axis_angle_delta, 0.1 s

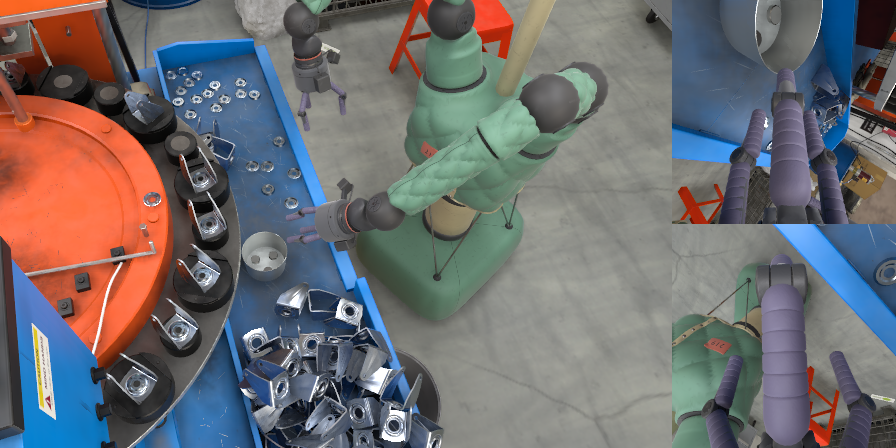R 420 -240 845, 5 34 -94, 72 -66 -20, 102. L 665 -58 819, 35 -65 -67, 72 -27 64, 42. Camera 1125 430 1940, -40 -33 -85, -71 70 6

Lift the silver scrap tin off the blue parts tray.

right position: 0.0 -0.7 -0.1; rotation: -0.07 0.26 -0.96 1.7
left position: 0.3 -0.4 -0.3; rotation: -0.26 -0.05 0.96 0.5
